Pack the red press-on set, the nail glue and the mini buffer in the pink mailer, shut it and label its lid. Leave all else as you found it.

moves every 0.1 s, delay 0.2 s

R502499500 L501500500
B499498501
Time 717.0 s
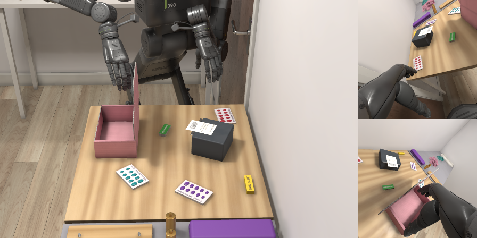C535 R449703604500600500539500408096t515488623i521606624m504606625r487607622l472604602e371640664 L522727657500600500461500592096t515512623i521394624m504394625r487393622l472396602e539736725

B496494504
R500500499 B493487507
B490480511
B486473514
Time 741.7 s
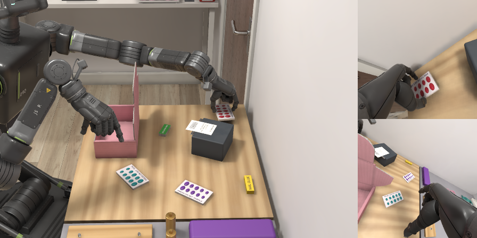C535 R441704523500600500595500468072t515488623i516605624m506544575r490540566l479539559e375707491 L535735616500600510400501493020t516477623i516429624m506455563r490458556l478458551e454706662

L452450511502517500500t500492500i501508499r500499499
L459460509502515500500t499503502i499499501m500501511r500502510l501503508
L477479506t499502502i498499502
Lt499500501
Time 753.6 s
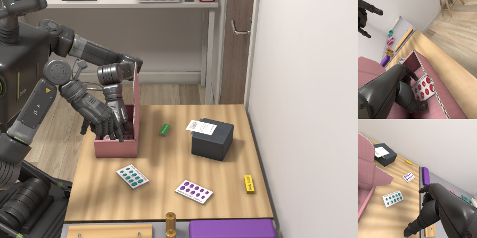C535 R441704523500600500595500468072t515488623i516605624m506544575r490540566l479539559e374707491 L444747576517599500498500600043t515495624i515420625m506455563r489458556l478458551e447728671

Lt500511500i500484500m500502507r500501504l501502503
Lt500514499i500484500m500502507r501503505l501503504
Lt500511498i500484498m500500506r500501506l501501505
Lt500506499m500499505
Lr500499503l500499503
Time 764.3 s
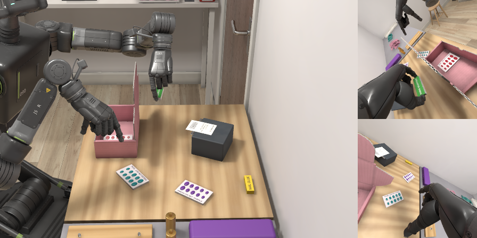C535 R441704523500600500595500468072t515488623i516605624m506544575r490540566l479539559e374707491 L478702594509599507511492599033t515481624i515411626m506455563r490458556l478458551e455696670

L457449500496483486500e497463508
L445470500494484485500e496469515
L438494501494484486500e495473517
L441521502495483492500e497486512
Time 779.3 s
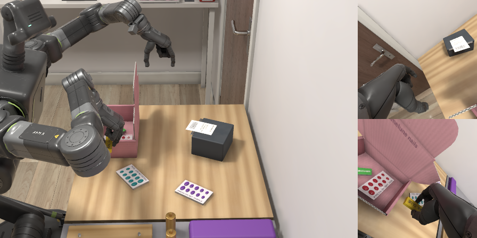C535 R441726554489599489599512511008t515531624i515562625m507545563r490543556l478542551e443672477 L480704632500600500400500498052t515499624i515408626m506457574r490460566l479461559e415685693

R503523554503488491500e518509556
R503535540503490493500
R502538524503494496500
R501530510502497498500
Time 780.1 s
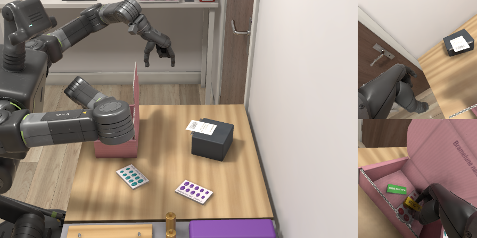C535 R444744576503600491596500528008t515531624i515562625m507545563r490543556l478542551e453680504 L480704632500600500400500498052t515499624i515408626m506457574r490460566l479461559e415686693

hold
R499499499500500500500
Rt502513497
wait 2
Rt502511497i502489497 Lt500497500
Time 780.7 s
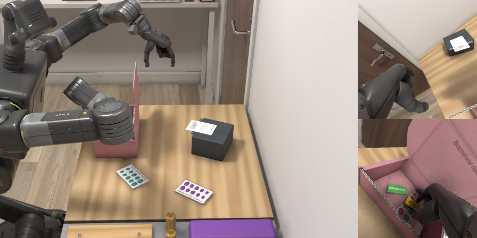C535 R444744576503600491596500528008t515531624i515563625m507545563r490543556l478542551e453680504 L480704632500600500400500498052t515499624i515408626m506457574r490460566l479461559e415686693

R500500499t501505499i501495499 Lt500492500i500506500
Rt500499500i500501500 Lt500487500i500511500
Rt500499500 Lt500488500i500511500
Rt500498500i500502500 Lt500489500i500511500
Rt500498500i500502500 Lt500490500i500511500
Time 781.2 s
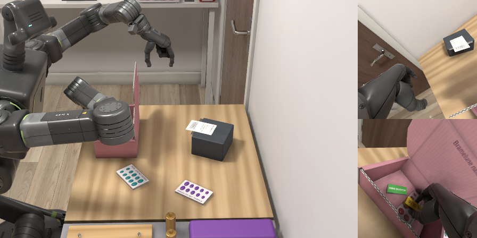C535 R444744576503600491596500528010t515529625i515564625m507545563r490543556l478542551e453680503 L480704632500600500400500498033t515486624i515419626m506457574r490460566l479461559e415686693

Rt500495500i500504500m500500501 Lt500491500i500512500
Rt500492500i499508500m500501503r500499502l500499501 Lt500492500i500506500
R499500499t500492500i499508500m500499506r500498506l501498505 Lt500498500i500505500
Rt501493500i500507500m500500506r500499504l500499504
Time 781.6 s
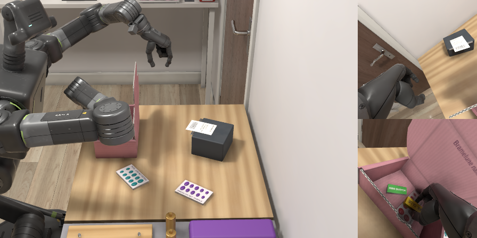C535 R444744576503600491596500528016t515526624i515568625m507545564r490543556l478542551e453680503 L480704632500600500400500498018t515476624i515430626m506457574r490460566l479461559e415686693

Rm500500506r501497504l501499506 Lt501497499i501507498m500500499r500500499
Rm500499505r500499505 Lt501500500i500501500m499500500r500500501
Rt500499500m499498504r500499505l501499504 Lt500499500i500502500m500499500r500499500
Rt500506499i500495499r500501503l500500501 Lt500496499i500504499m500500499r500500499l500499499
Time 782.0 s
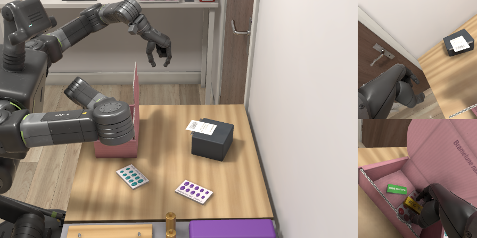C535 R444744576503600491596500528024t515520624i515574625m507545572r490540563l479540558e453680503 L480704632500600500400500498013t515474624i516435625m506457574r490460566l479461559e415686693

Rt501512498i501490498m500500498r500501498l500500498 Lt500499500i500499500m500500501r500500499l500499500
Rt501515498i501487498m500500497r500500497l501500497 Lm500500501r500500501
Rm500500497r500500497l501501497 Lr500500501l500500501
Rt499492502i499506502m500500502r500500502l500500502
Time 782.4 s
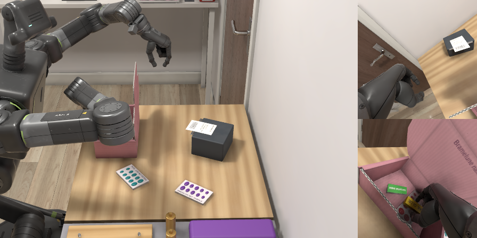C535 R444744576503600491596500528008t516531623i516565624m506543571r490540563l479539557e453680503 L480704632500600500400500498013t515473624i516434625m506456574r490460566l479460559e415686693

Rt499489502i499508502m500500502r500500502l500500502
R499498499t499489501i499508501m500500502r500500502 L499497499
R499494499t499492501i499506501m500500502r500500502l500500501e499504498 L499493499e501499498
R499488499t500497500e497504496 L498486499e501497497
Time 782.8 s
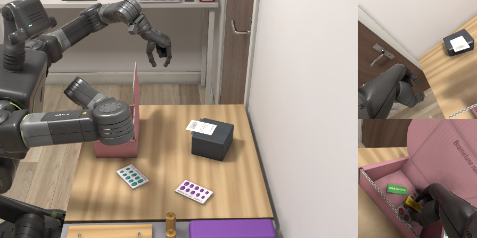C535 R444744576503600491596500528022t515521625i515572626m506543573r490540565l479539558e453680503 L480704632500600500400500498014t515474624i515433625m506456574r490460566l479461560e415686693

R499482499t500502500i500499500e494499494 L497481499500500499500e499491496
R498479499500500499500i500497499e492494494 L497478498e498486496
R499475499e491489494 L498475499e498482495
R499472499t500502500i500498500e491488494 L499472499e499481494
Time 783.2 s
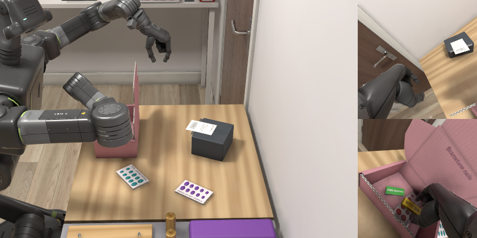C535 R443737576503600491596499528022t515521625i515573626m506543574r490540566l478539559e451679502 L480697632501600499400501498014t515474624i515433625m506456574r490460566l479461560e415682691

R500471499e491487494 L500471499e500480494
R500474499e491486495 L500473499e499480495
R499477499e492485496 L499477499e497481496
R499479499e492485496 L499479499e497482497
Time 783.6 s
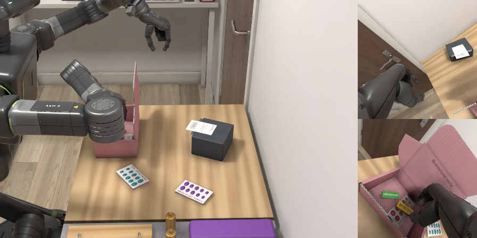C535 R444725576504600491596499528020t515523625i515572626m506543574r490540566l478539559e447674499 L480685632501600499400501498014t515474624i515433625m506456574r490460566l479461560e414674689

R499479499e492485496 L499479499e497482496
R499478499e492485496 L500477499e497480496
R499476500e492483497 L500475499e497478496
R499476499e493483497 L499476498e497479496
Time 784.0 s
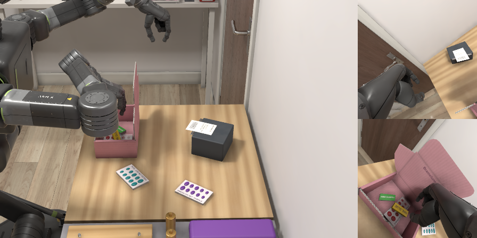C535 R443718576504600491596499528020t515523625i515572626m506543574r490540566l478539559e444667498 L480677632501600499400501498014t515474624i515433625m506456574r490460566l479461560e413666687

R500476499e493484497 L499476499e498480496
R500476499e493484497 L499477499e498480497
R499477499e494484498 L500477499e498479497
R499477499e494484498 L500477499e499480497
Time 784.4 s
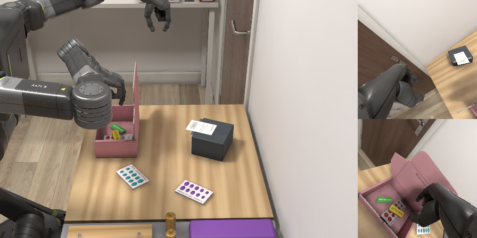C535 R444707576504600491596499528020t515523625i515572626m506543574r490540566l478539559e441661497 L480667632501600499400501498014t515474624i515433625m506456574r490460566l479461560e412657686

R499476499e495485498 L499476499e500480496
R499477499e495486498 L499477499e500481497
R499478499e495487499 L499477499e500481497
R499477499500500501500e495487499 L500476499e500480496
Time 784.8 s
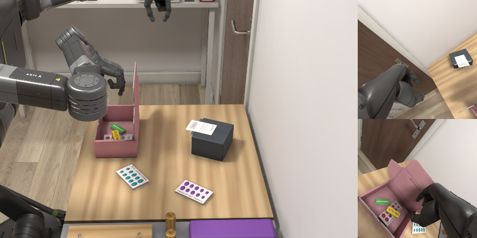C535 R444698576504600491596499528020t515523625i515572626m506543574r490540566l478539559e439654496 L480657632501600499400501498014t515474624i515433625m506456574r490460566l479461560e412649685

R500476499e496487499 L500476498e501480496
R500478499e496489500 L499478498e501483496
R499479499e496492500 L499479499500500501500e501484497
R498481499e496493500 L499482499e500485497
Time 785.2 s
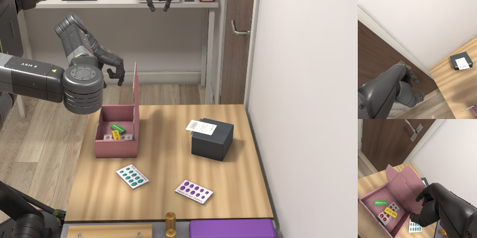C535 R444690576503600491596500528020t515523625i515572626m506543574r490540566l478539559e437649496 L480650632501600499400501498014t515474624i515433625m506456574r490460566l479461560e412642683

R499487499e496498501 L499486499e500489498
R499492499e496505501 L499491499e502496498
Re497509501 Le503502498
hold
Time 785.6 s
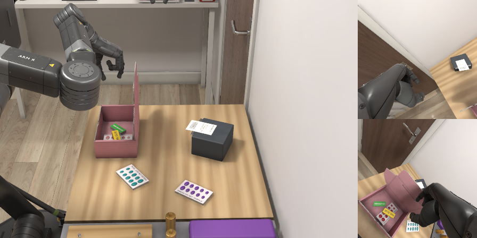C535 R444684576503600491596500528020t515523625i515572626m506543574r490540566l478539559e435648496 L481644632500600499400500498014t515474624i515433625m506456574r490460566l479461560e412637682

hold
hold
hold
hold
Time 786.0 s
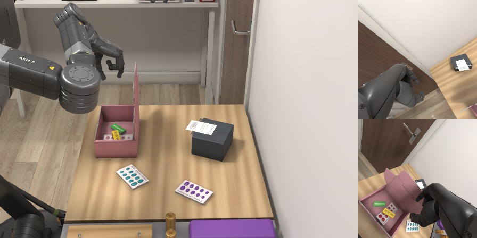C535 R444684576503600491596500528020t515523625i515572626m506543574r490540566l478539559e435650496 L480644632500600499400500498014t515474624i515433625m506456574r490460566l479461560e413638682

B495504500
B484512501
B473521501
B467525501
B468524501
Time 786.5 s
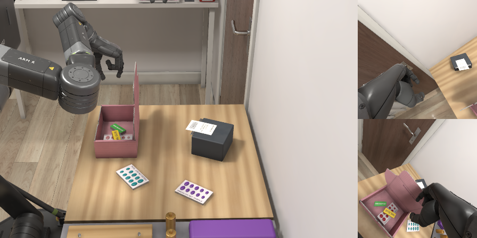C535 R439685579502600491596500528020t515523625i515572626m506543574r490540566l478539559e429650501 L476644635499600500400499498014t515474624i515433625m506456574r490460566l479461560e406638687

L498499501 B478516501
hold
hold
hold
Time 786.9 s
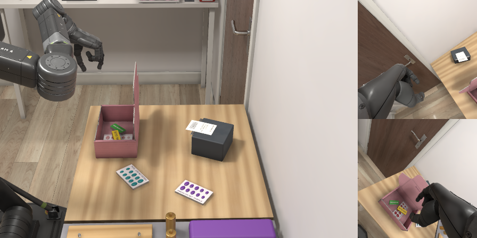C535 R425683590504599490596499528020t515523625i515572626m506543574r490540566l478539559e419650508 L461643646501600499400501497014t515474624i515433625m506456574r490460566l479461560e396638694

hold
R494497505
hold
L494497503500500499500
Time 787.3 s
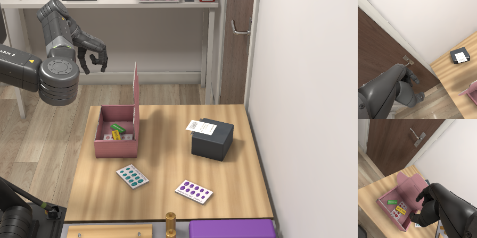C535 R430685586502600491596500528020t515523625i515572626m506543574r490540566l478539559e420650508 L467644642499600500400499498014t515474624i515433625m506456574r490460566l479461560e397638693

L500499499
hold
hold
hold
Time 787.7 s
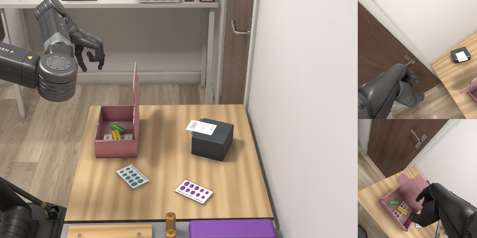C535 R428684588503600491596500528020t515523625i515572626m506543574r490540566l478539559e420650508 L465644644500600500400500497014t515474624i515433625m506456574r490460566l479461560e397638693

R504497494501491504500t500504500i500496500 L497506495501511498500
R510495487502482508500t501505499i501494499r500500499 L495515491502523496500
R519494478504473509500t500502500i500497500r499500500 L495523486502533494500
R523494474506467508500t500503499i500496499r500500499 L496525482501538493500
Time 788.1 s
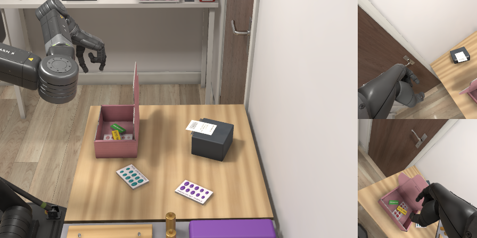C535 R430683585498600492592505539015t515526624i515568626m506543574r490540566l478539559e418649501 L464647642503600501401502513014t515474624i515433625m506456574r490460566l479461560e395640695

R525494471508463506500t500507498i500493498m500500498r500500498l501500499 L496528481500541493500
R525494470510463503500t500499500i499500500m500501500r500500501l500500501 L496528483499541493500
R523497470512464500500t500498501i500503501r500500501 L496529484498541493500
R521500469514464498500t500496501 L496529485497541493500
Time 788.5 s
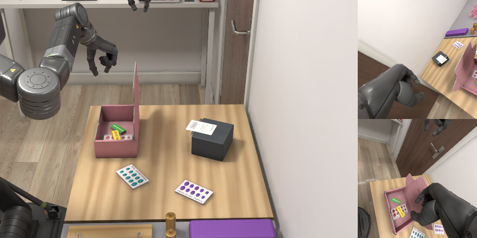C535 R440682575492600499562506578008t515530623i515563624m506543573r490540565l479539559e409648481 L463658635512599497423511563014t515474624i515433625m506456574r490460566l479461560e388648698

R519503469514464496500i500501500m500500501 L496529484496541493500
R518506470515465494500 L497528484495542494500
R517509473514465492500 L498528484495542495500
R517511475513464491500 L498529484494542495500
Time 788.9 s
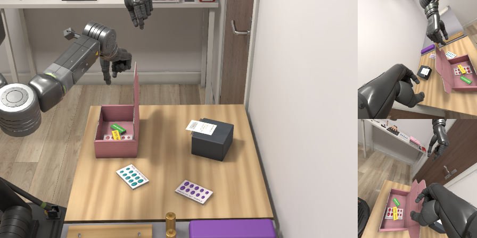C535 R447682564493599512523490597014t515526624i515567625m506544574r490540566l478539560e402653473 L462669629516598486464519591014t515474624i515433625m506456574r490460566l479461560e389657695

R518512478512463491500 L498530484493542496500
R518514480511464491500 L498530485493541497500
R518519482511465492500 L498532485493540498500
R518522483511467493500 L499535485494538499500
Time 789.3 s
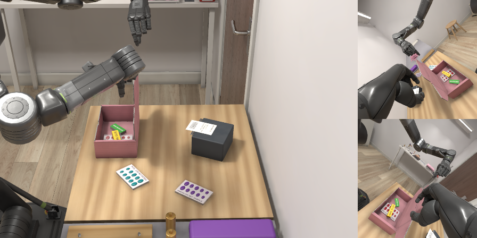C535 R455687555494596527473472592014t515526624i515567625m506544574r490540566l478539560e405659480 L462681622508595469521529593014t515474624i515433625m506456574r490460566l479461560e399662681

R513524487509475495500 L499535488496529500500
R508524492506484496500 L499532493498519500500
R502516496502492498500 L498520498499509500500
hold
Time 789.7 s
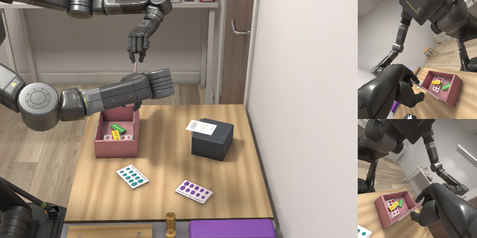C535 R462698549489591539436463568014t515526624i515567625m506544574r490540566l478539560e412659495 L461697616490592461562536570014t515474624i515433625m506456574r490460566l479461560e409662664

L498500501
R499499501
hold
hold
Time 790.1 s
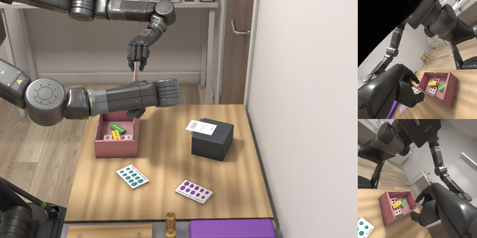C535 R462699548488591539434464566014t515526624i515567625m506544574r490540566l478539560e413659497 L461699616489592461564536568014t515474624i515433625m506456574r490460566l479461560e410662662

hold
hold
R498498501
hold
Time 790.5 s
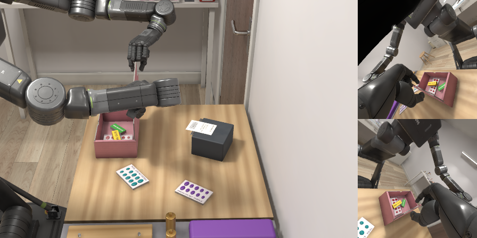C535 R462700549488592538434464566014t515526624i515567625m506544574r490540566l478539560e413659497 L461699616489592461564536568014t515474624i515433625m506456574r490460566l479461560e410662662

hold
hold
R499507500 L500507500
R499515500500500501500 L500514500500500501500
R499518500 L500518499
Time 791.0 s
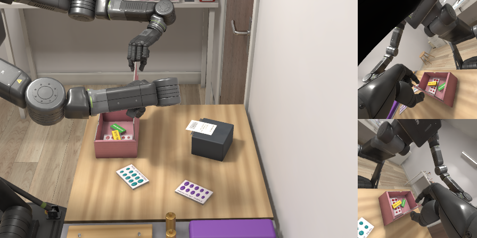C535 R462700549488592538434464566014t515526624i515567625m506544574r490540566l478539560e413659497 L461700616490592461564536568014t515474624i515433625m506456574r490460566l479461560e410662662

R499516499500502501500 L499515499500498501500
R498511501500510500500e492507486 L498511499500490500500
R497507502499519500500 L497507499501481499500e478519529
R494502501499527500500 L494503499501473500500e468524540
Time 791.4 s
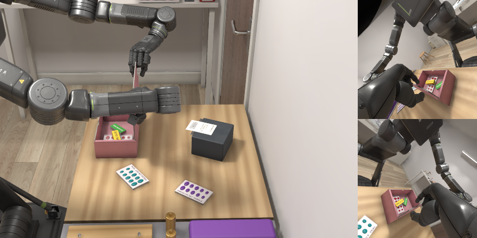C535 R462707549488591539436463568014t515526624i515567625m506544574r490540566l478539560e412662498 L461707616489591461562537569014t515474624i515433625m506456574r490460566l479461560e409664661

R492500501500532501500 L492500498500468501500e460524543
R490499501501540502500 L490500498499460503500
R488499503501545504500 L488499497498455504500
R486499504503545504500 L487499495497455504500
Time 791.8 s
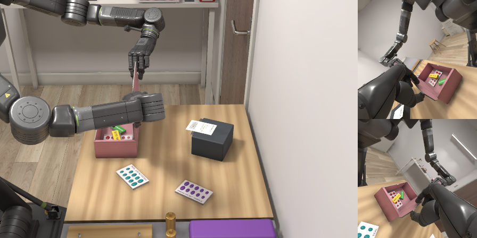C535 R461709549502592539467464587014t515526624i515567625m506544574r490540566l478539560e398668479 L460708615504592461530536588014t515474624i516433625m506456574r490460566l479461560e393674678

R487499505504541504500 L487499494496459503500i499499500
R489499505504533503500 L490499494496468502500
R493499505503525502500t504501500 L493499494496476501500
R495499505503521501500i499500500 L495499494497479501500t504498501i499499500
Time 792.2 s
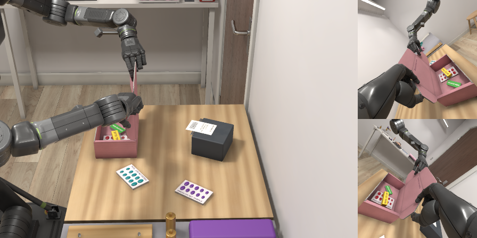C535 R456709551521592534528461588015t512525624i516567625m506544574r490540566l478539560e382668464 L455708613522591466470539587015t513475624i516433625m506456574r490460566l479461560e375678691

R495499506503519501500t505502500 L495500494497480502500
R494499507503519501500 L494500494497481501500t505497501i499499500
R494499507503519501500t503505499i501496499m500500499r500500499l501500499e481530509 L495499493497481500500t505498500
R495499507504520501500t502509498i501492498m500500497r500500497l501500497e475545518 L495499493497480500500
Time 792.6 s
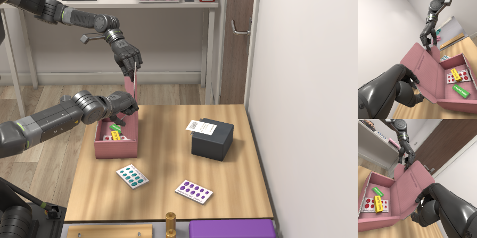C535 R455709553528591531548459577015t514526624i515567625m506544574r490540566l478539560e378668461 L454708612528591470449541576015t513475625i515433625m506456574r490460566l479461560e369680694

R497499507503522500500e470554529 L496500492497478501500t504498499
R497499509503528500500m500500497r500500497l501500497e464566549 L496500490496473500500
R497499509504533500500t501504500i500499500m500500497r500500497l501500498e461567566 L497500489496468500500
R498501510505537500500t501501500i499501500m500500497l500500498e462562579 L498501488495464499500
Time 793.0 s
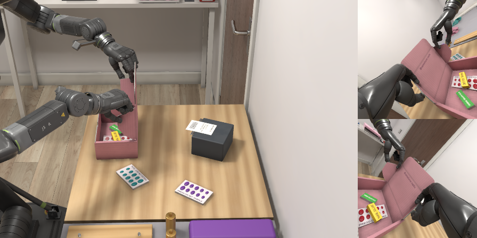C535 R453708556535590526568456559007t514530623i516561624m506544571r490540563l479539557e367688473 L453708609536590475430544556015t515474625i515432625m506456575r490460566l479461560e360693684

R499501510504537499500t501500501i499502501m500500497r500501498l500500498e467548584 L499500489496463499500
R499500507502526499500t502499501i500503501l500501499e479528561 L499500493497474499500t503498500i500501500
R500500503501513500500i500503501m500500501r500501500e490511529 L500500497499488500500t502498500
Rt503498500r500500501l500500501
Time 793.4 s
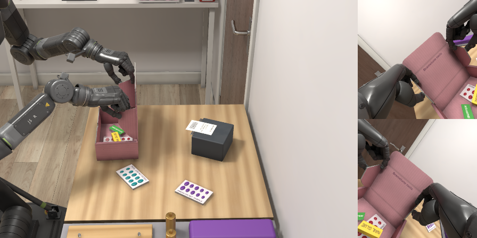C535 R452708560546588512586452516008t512530624i516563625m507544567r490541560l479540555e355708501 L452708604547588489413548513015t516474624i515432626m506456575r490460566l479461560e349709654

Rm500500503r500500502l500499502 Lt502498499
Ri499502500r500500502l500499502 Li499502499
Rm500500502r500500502l500500502
Ri499502500m500500502r500500502
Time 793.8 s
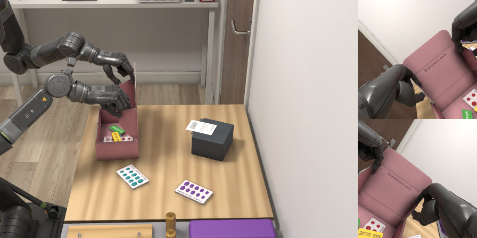C535 R453708560546588511587452513009t512529624i516564625m507544570r490541562l479540556e355708503 L452708604547588491413548511014t516473624i515432626m506456575r490460566l479461560e349709652

R500500500t503498501 L500500501t502498500
R501500500l501500501 L501500501
L501500501500499500500
Rr500500501 Li500502499
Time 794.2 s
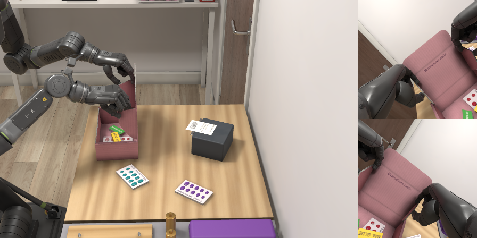C535 R453709560546588510587453513011t512528624i516565625m507543572r490541564l478540558e355708503 L452708604547588491413548511014t515474624i515432625m506456575r490460566l479461560e349709653

Rm500500501
Li500502500
R500499499501495495500t503498500i499502500 L500499500499505495500t502505500i500495500
R501498498503484485500t503494501i499507501l500499501 L499498501497515485500t502513500i500488500
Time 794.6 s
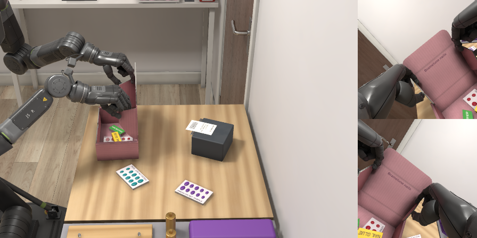C535 R453708560547588511587452513011t512528624i516565625m507543573r490541565l479540558e355708503 L452708605547588491413548511014t515473624i515432625m506456575r490460566l479461560e349709652

R500497496506475477500t502489500i499512500m499500501r500500501 L497497502495522477500t502515500i500486500
R498497494511479474500t502489500i500512500 L495497503490517474500t501513500i500488500
R497497492518489475500t502491500m500500501 L494497504484507474500t501508500i500492500
R498499491521497482500t502493500 L495498505481499480500
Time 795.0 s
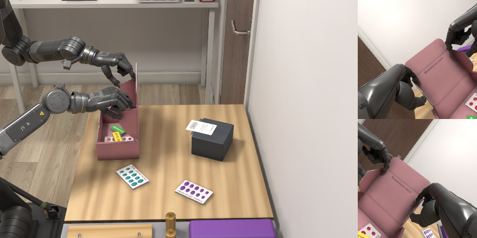C535 R454707559565568534562427527029t514517624i515578625m506543574r490541566l479539559e349703488 L452707605567568470436573523037t516489624i515418625m506456575r490460566l479461560e342706667

R500499490519502490500 L496498507482494487500t501501500i500502500
R504499490517503497500 L499499507483493495500i500505500
R506499491516503503500 L501499506484493501500t501497500
R508500493515502510500t501500500 L504500505484495508500t501496500
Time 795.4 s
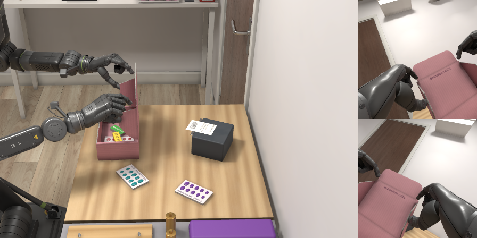C535 R454705556573549547552415508035t515512624i515579625m506543574r490541566l479539559e337707497 L451705607578549462448585502040t515492624i515418625m506456575r490460566l479461560e329709653

R509501495513499515500t502501500 L505500504485497513500t501495500
R510502497512497520500t502502500 L506502504484500518500t501495500
R509503498512495524500t502503500 L507503503484503522500
R508504501509493526500 L509504502486507524500t501497500
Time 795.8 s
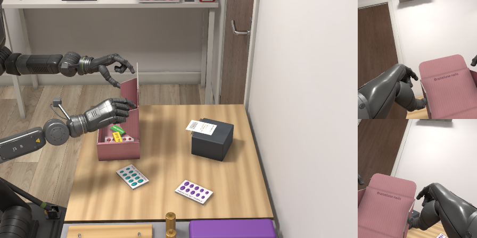C535 R457706554561554559570429492035t515512624i515579625m506543574r490541566l479539559e341706493 L452706609569554452432570480034t515487624i515420625m506456575r490460566l479461560e329710650

R508504503506490525500t502503500 L509504499489510523500
R508504507503486522500 L509504497493514521500
R507504509501483520500 L508504494496517519500t502499501
R505504509499482516500t501501500e560439465 L507504493498518516500
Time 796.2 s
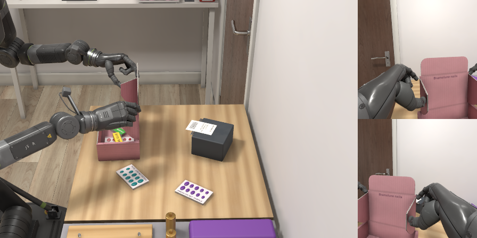C535 R458708556535563570588453497032t515514624i515580625m506543574r490541566l479539559e359693475 L454708607546563437413546483032t514485624i515420625m506456575r490460566l479461560e342705668

R504503508499484513500e553442477 L506504492499516513500
R503501504499490508500 L503501496499510507500
L500499498500504503500t501500500
hold
